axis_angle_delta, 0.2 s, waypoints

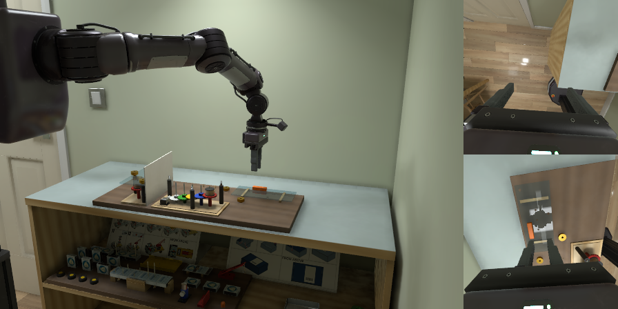R 571 -476 125, -1 1 -100, -100 5 1, 26. L 481 420 290, 0 0 -100, 0 -100 0, 110. Base. Camera -648 -799 497, 92 31 -25, 32 -95 0

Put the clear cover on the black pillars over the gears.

right position: 2.2 -1.8 -3.0; rotation: -0.32 -0.11 0.94 2.1
left position: 0.0 0.0 0.0
base: 0.0 0.0 0.0
